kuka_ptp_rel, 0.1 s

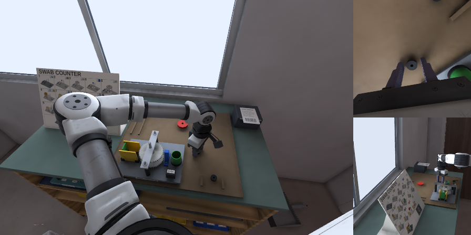R joints -22 102 102 119 85 73 -128, 582 -250 23, 0 0 -100, -54 84 0, 41. Torso joints 618. Base. Head -20 43. Camera 248 -28 595, 68 -25 -69, -34 -94 0

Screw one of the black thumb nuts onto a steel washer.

GRIP(32.7)
